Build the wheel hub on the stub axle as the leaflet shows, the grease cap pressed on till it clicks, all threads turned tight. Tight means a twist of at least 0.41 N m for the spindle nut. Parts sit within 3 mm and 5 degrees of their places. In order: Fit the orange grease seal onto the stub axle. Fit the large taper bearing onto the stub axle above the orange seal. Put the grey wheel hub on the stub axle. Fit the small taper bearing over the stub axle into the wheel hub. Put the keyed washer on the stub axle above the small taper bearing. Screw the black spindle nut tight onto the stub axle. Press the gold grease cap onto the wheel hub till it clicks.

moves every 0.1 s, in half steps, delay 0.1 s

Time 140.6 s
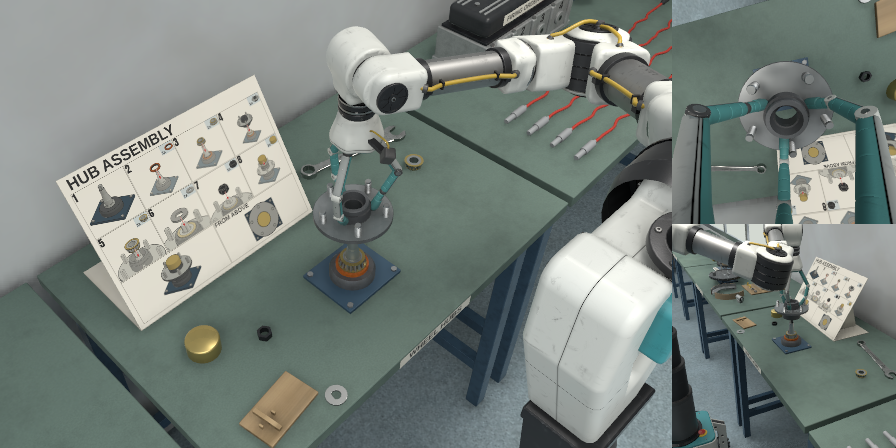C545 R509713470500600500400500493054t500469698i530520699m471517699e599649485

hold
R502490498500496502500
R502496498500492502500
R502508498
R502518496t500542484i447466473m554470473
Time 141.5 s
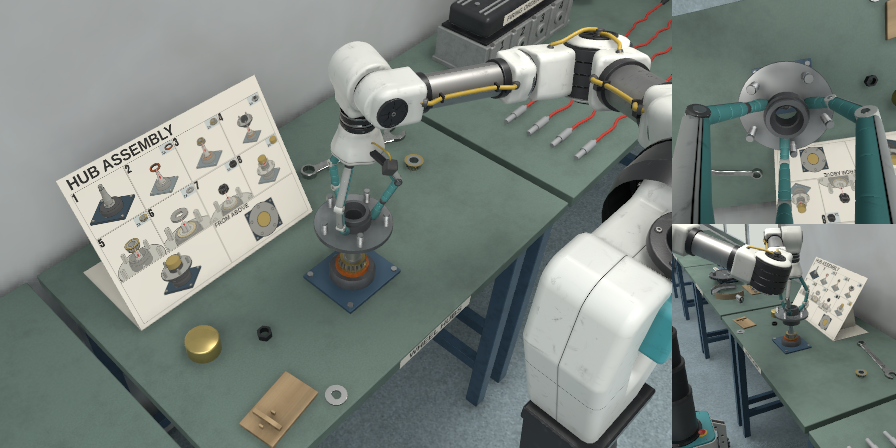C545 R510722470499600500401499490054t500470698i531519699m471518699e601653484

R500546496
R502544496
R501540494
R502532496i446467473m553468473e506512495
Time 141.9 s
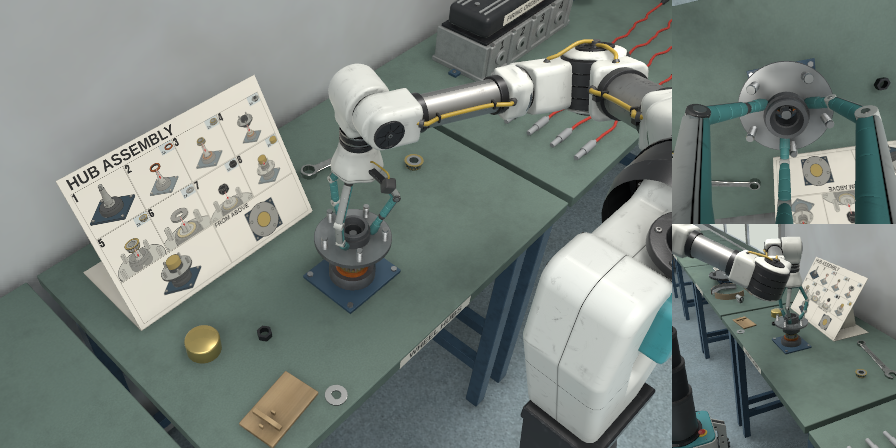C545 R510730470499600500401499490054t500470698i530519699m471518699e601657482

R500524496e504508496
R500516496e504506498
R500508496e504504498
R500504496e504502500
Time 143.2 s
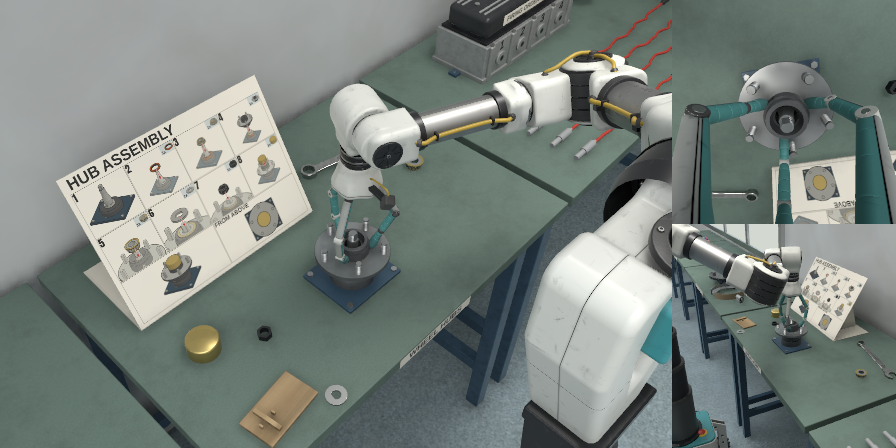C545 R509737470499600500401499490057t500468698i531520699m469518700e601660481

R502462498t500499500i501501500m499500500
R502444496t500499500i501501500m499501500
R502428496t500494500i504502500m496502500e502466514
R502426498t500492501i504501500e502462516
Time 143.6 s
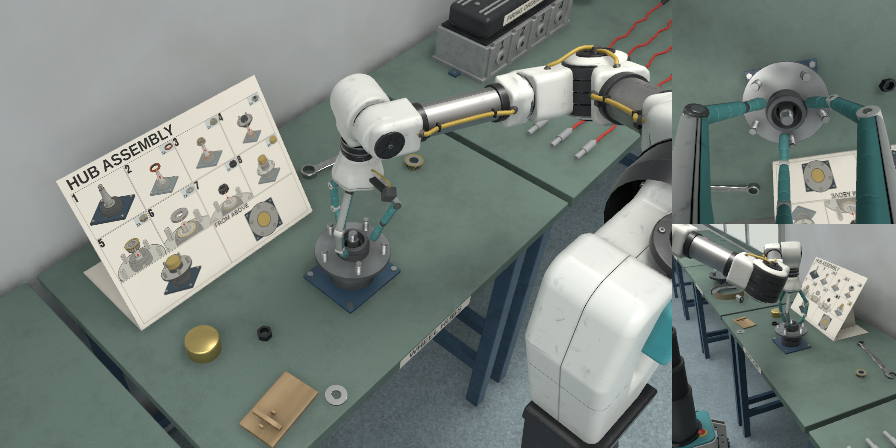C545 R510730470498600500401499490063t500465698i533522699m467519699e601657482

R507432509i503500500m497502500
R513448525t500497501i501499500
R524466552
R535482577t500499500m499500500
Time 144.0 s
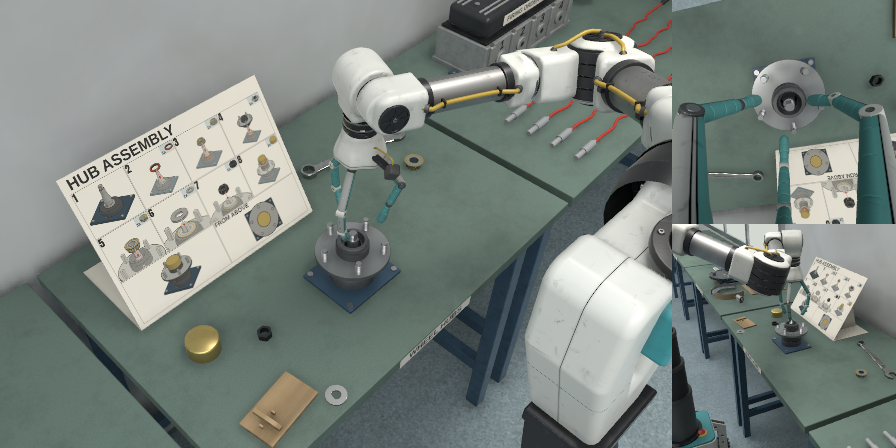C545 R511721474499600500401499490071t500458699i536522699m464521699e603652484

R546498604
R556510621
R561518634
R562526638
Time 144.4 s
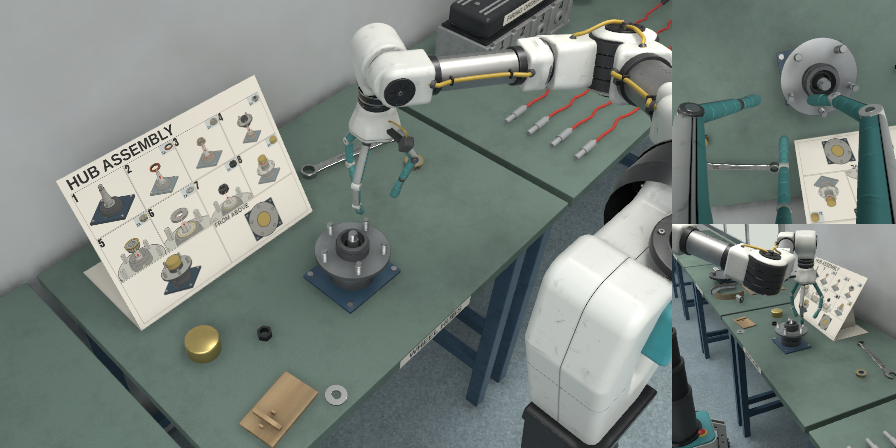C545 R520722495499600499401499490071t500458699i536522699m464521699e612649485

R562532642
R562536642502500498500
R562540640e514492500
R562544638
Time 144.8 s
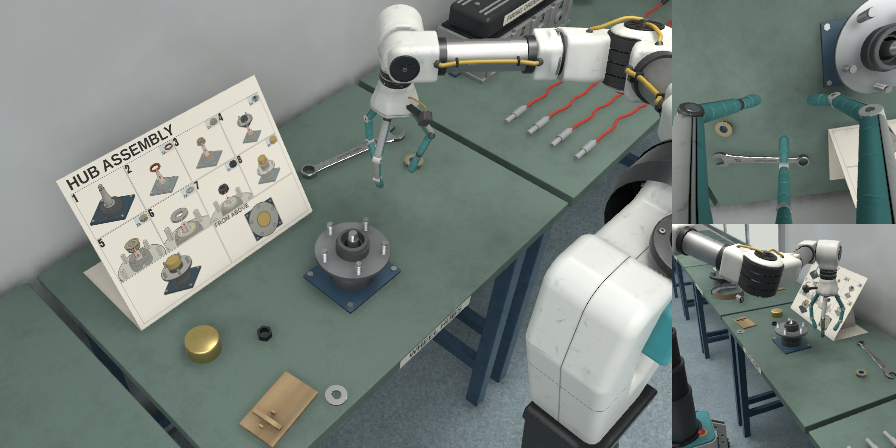C545 R529727515500600499401499490071t500458699i536522699m464521699e616648485

R561548634
R558550628
R551550613
R545548598
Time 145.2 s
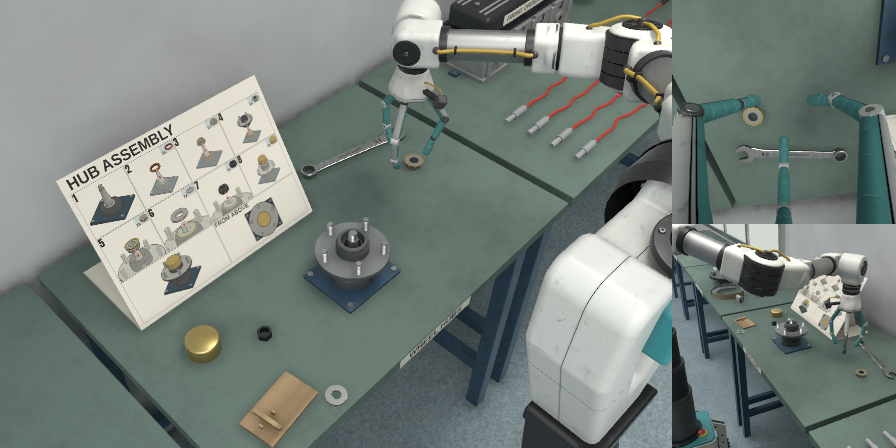C545 R538736536500600499401500490071t500458699i536522699m464521699e614649485

R534546575
R528542557
R516534534
R510526519
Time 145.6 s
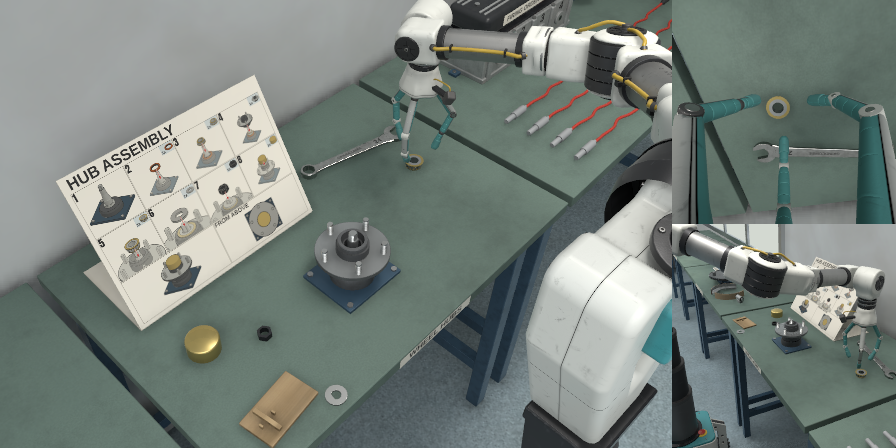C545 R544744548500600499401500490071t500458699i536522699m464521699e609651485

hold
hold
hold
hold
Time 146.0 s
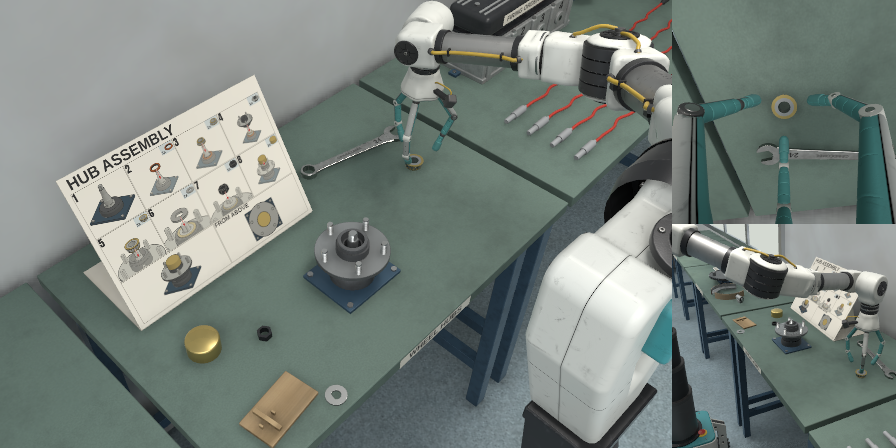C545 R544745549500600500401500490071t500458699i536522699m464521699e608652484

R500506496t500503500i498498500m502499500
R500516496t500505500i496497500m504498500
R498528496t500505500m504498500
R498532498t500505499i494496499m507496499
R500528498t500517497i478487495m522487495
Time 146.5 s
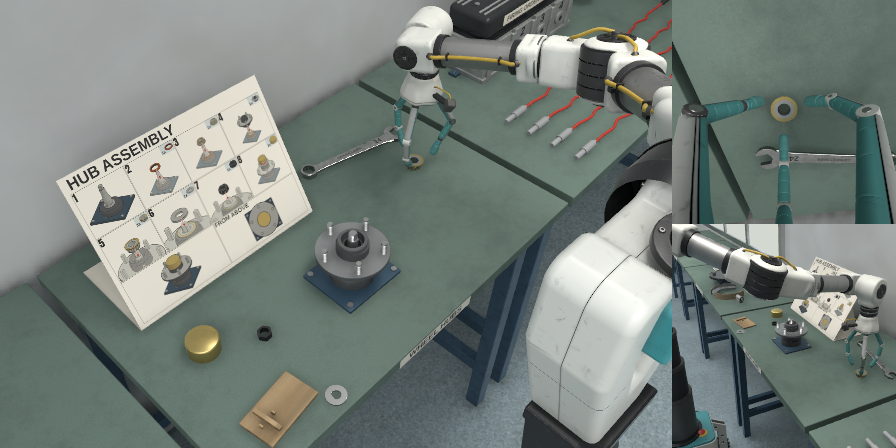C545 R544749549500600500401500490060t500464699i531518699m468518699e606654484

R500522496t500504500i495497500m505497500
Rt500494502i507504502m493504502
Rt500490502
hold
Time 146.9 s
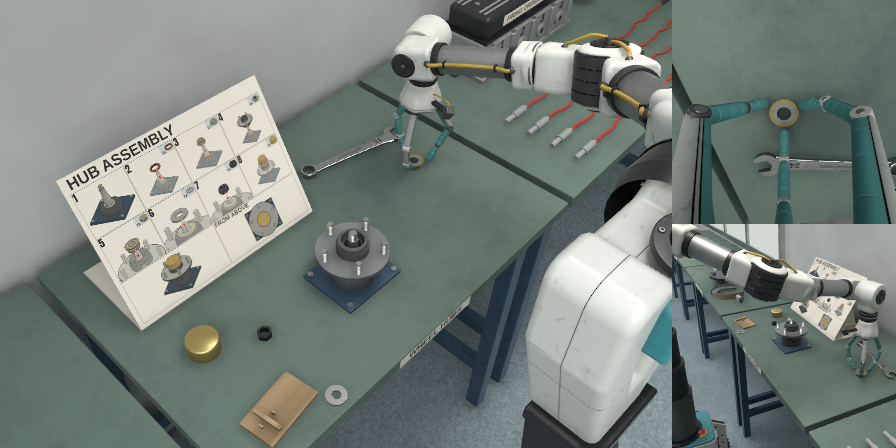C545 R544753549500600500401500490058t500464700i531518700m470518700e605655483

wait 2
Rt500503500i497498500m503498500
Rt500505500i495497500m505497500
Rt500505500
Rt500505500i495497500m505497500
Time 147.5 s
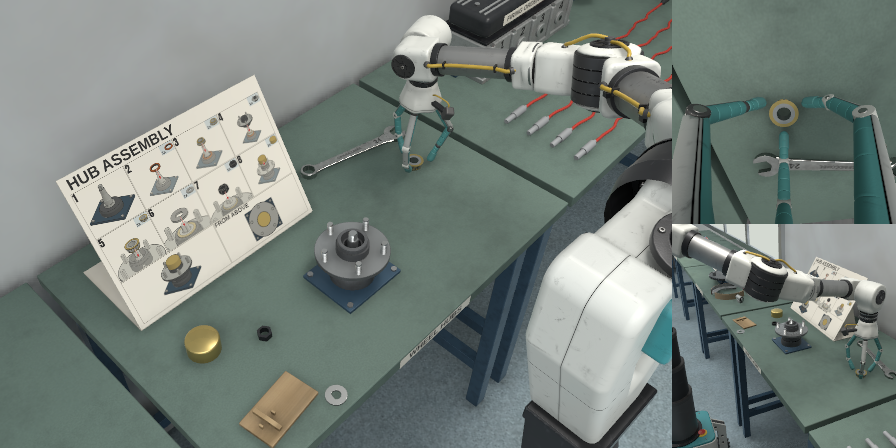C545 R544753549500600500401500490051t500468700i528516700m472516700e605655483

Rt500505500i495497500m505497500
Rt500505500i495497500m505497500
Rt500505500i495497500m505497500
Rt500505500i495497500m501500500
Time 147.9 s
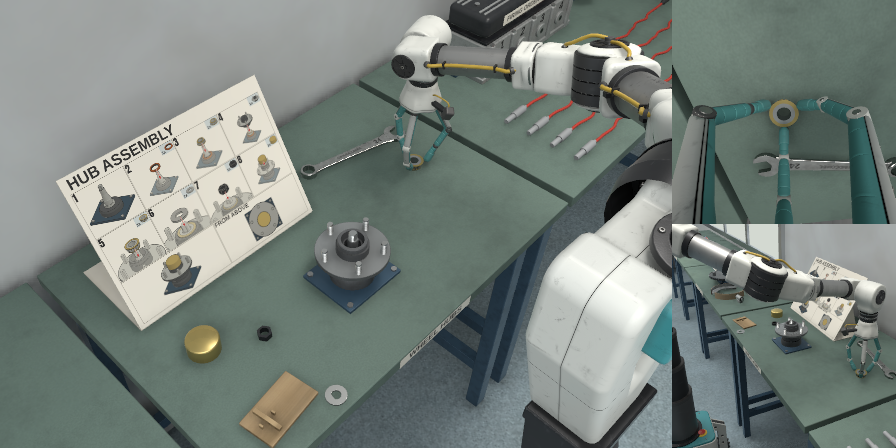C545 R544753549500600500401500490038t500475700i522512700m478513700e605655483

Rt500505499i494497498m506497498
Rt500507498i490494497m511494497
Rt500508498i489494497m512493497
R499492494t500506498
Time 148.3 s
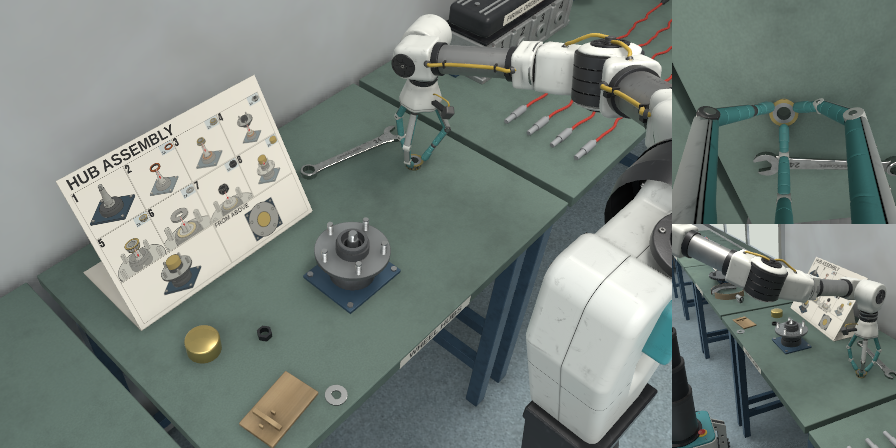C545 R543752549500600500401500490028t500480699i518509699m482510699e605655483

R499484490t500506498i490495497m510495497
R491470477t500507498i489495496m511494496
R485454459t500508498i488494496m513493496e527480507
R473440435t500509497i486493495m514492495
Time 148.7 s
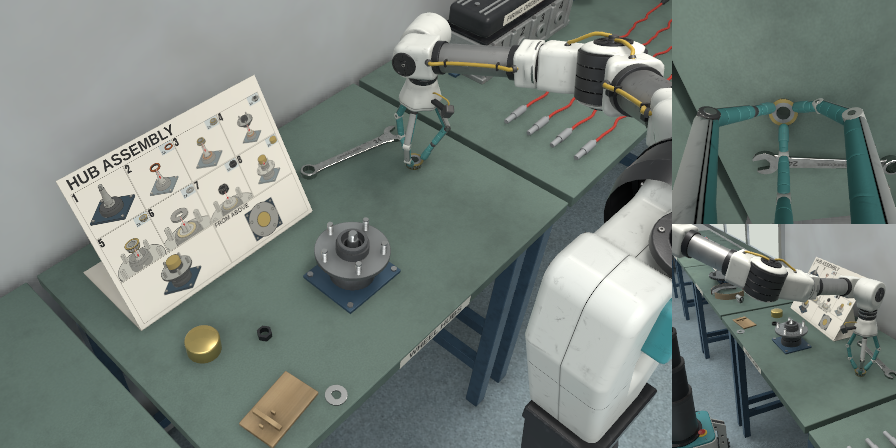C545 R542749546500600500401500490028t500480698i518510699m482510699e608654484

R464434415t500510497i485492495m516492495
R454430394t500511497i484491494m517491494
R451428381t500513496i482490493m518490493
R446428371t500514496i481490493m520489493
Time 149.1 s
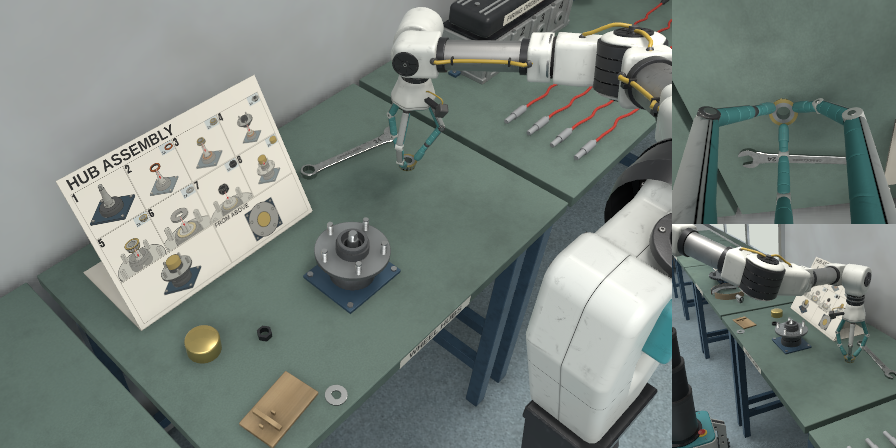C545 R535737529500600501401500490028t500480698i518510699m482510699e615651485

R443432367i479489492m521488492
R443436365t500516495i478488491m523488491e494488505
R443440363t500517494i477487490m524487490
R443444363t500518494i475486490m525486490
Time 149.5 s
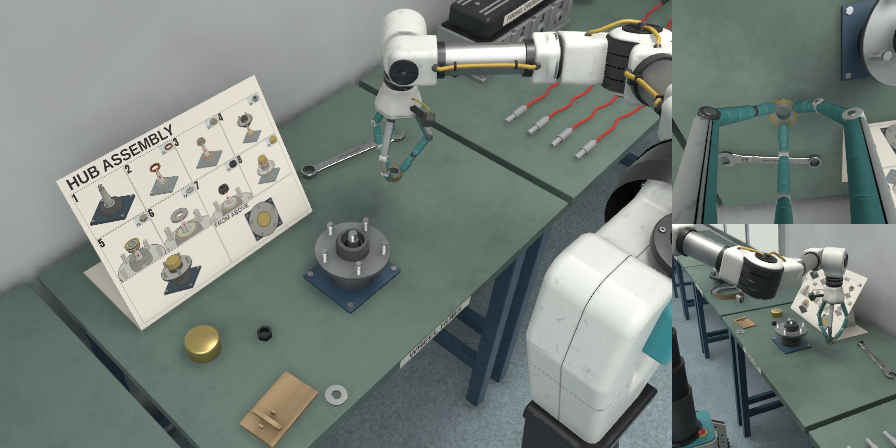C545 R527729511500600501401500490028t500480698i518510699m482510699e615649485

R442448361t500519494i474485489m527485489
R441452364t500520493i473485488m528484488
R443456365t500521492i471484487m529483487
R446466375t500522492i470483486m531483486
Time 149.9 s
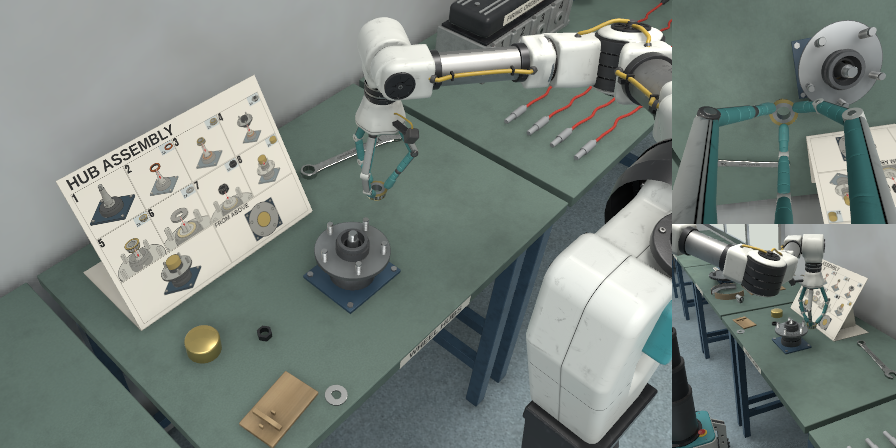C545 R516720487500600501401500490028t500481698i518510699m482510699e609650485

R453474386t500523492i469482486m532482486
R461488406t500524492i468481485m533481485e457508497
R470498425
R478508448
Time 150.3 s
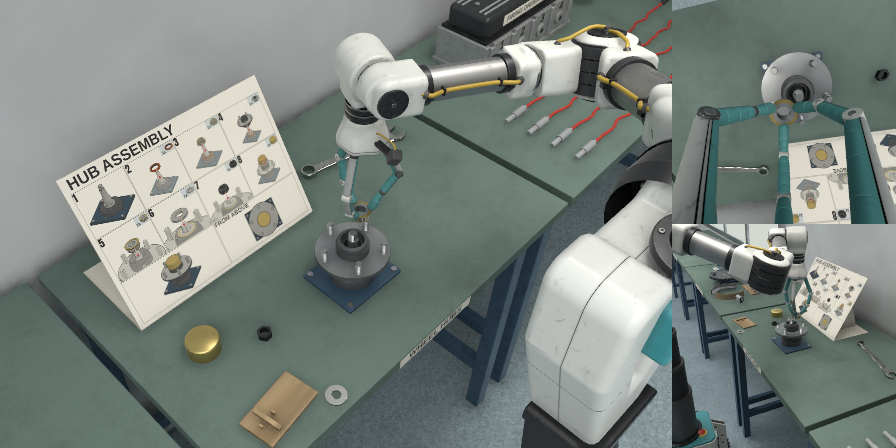C545 R511719474500600501401500490028t500481698i518510699m482510699e601651484

R486510467
R494510483
hold
hold
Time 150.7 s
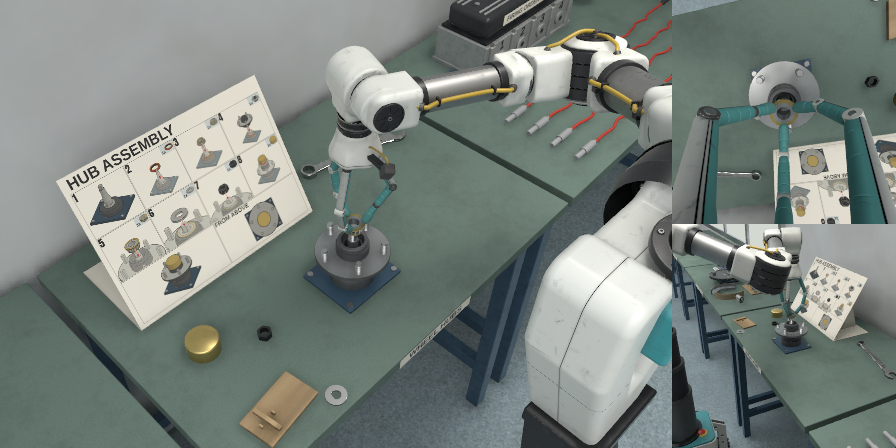C545 R509720470500600500401500490028t500481698i518510699m482510699e599653484

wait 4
R500498500
hold
hold
hold
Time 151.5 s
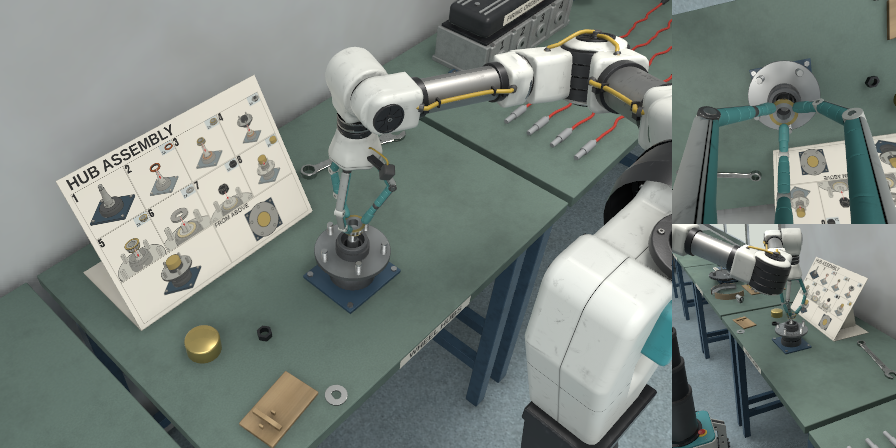C545 R509721470500600500401500490028t500481698i518510699m482510699e599653484

hold
R500502496502500502500
R499506494
R501512494
R502514496500500502500
R500518496
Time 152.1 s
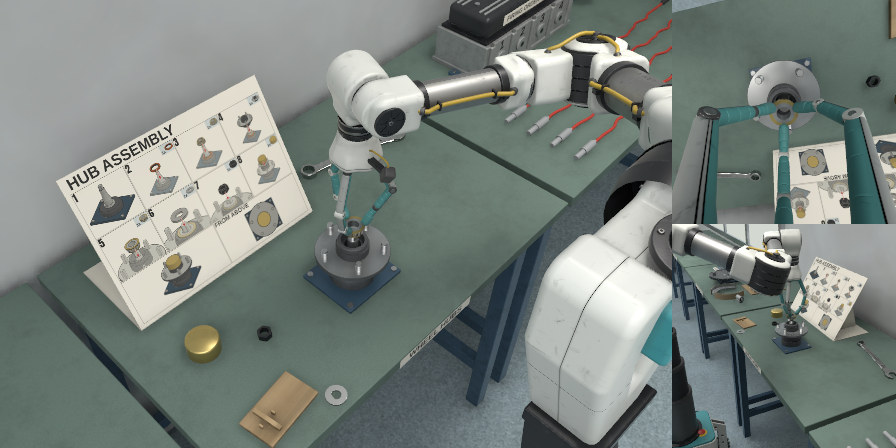C545 R509723470499600501401499490028t500481698i518510699m482510699e600654484

R500520498
R500522496
R500522496
R500522496
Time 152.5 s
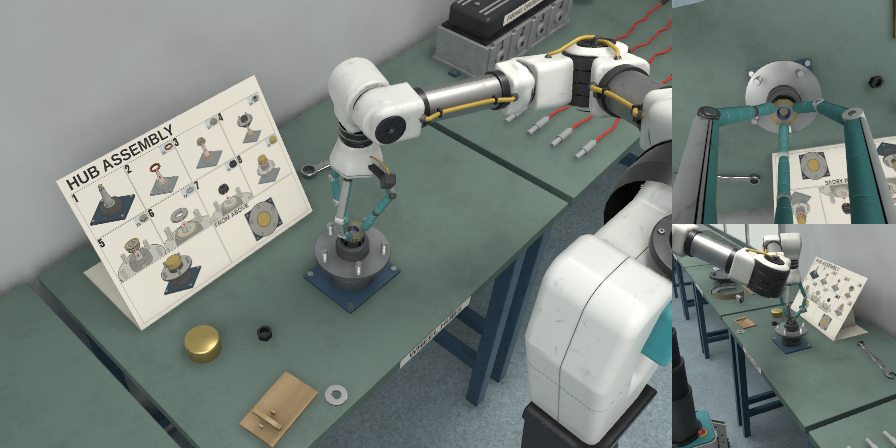C545 R509726470498600501401498490028t500481698i518510699m482510699e600655483

R500524498
R500526498
R502534498
R502538498
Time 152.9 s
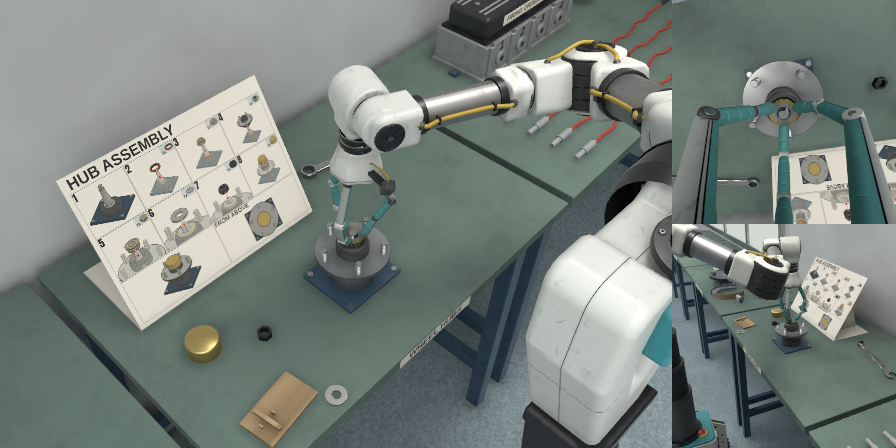C545 R509728470498600501401498490028t500480698i518510699m482510699e600657483

R502540498
R502536498
hold
hold
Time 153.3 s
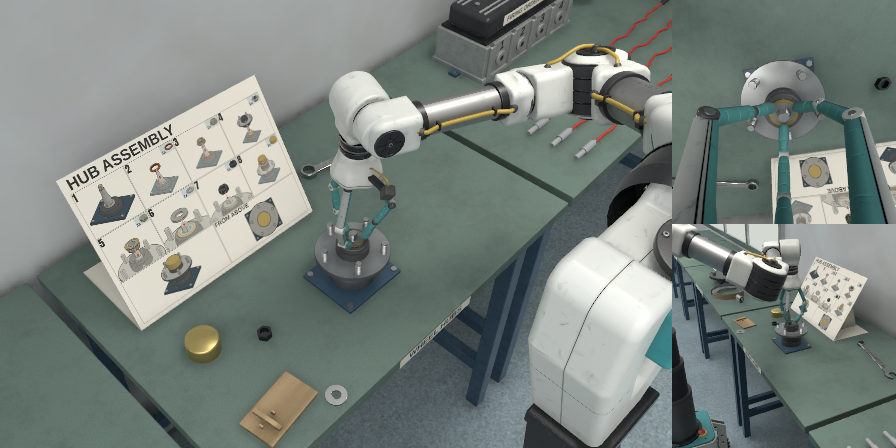C545 R509731470498600501401498490028t500480698i518509699m482510699e600658482

hold
R502518498
R502510498
R502506498
R502502498
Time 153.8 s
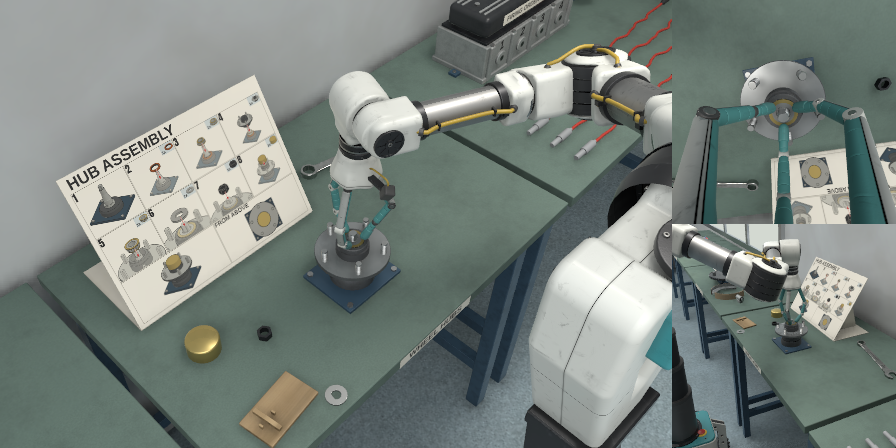C545 R509730470498600501401498490028t500480698i518509699m482510699e600658482

hold
hold
hold
R502500496t500522492i471484487m530483487
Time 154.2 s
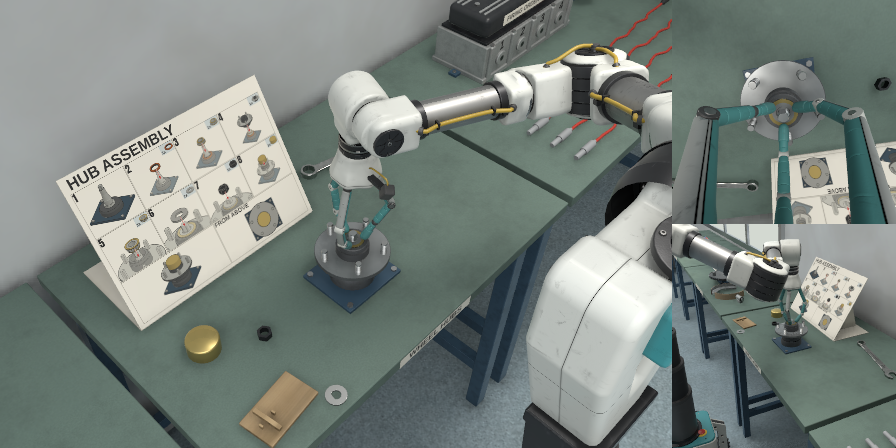C545 R509730470498600501401498490028t500480698i518509699m482510699e600658482

R502496498t500508497i486493494m515492494
R502492498t500493501i504503500m497503500
R502482496t500488502i510507501m490506501
R501462494t500486502i512508501m488507501
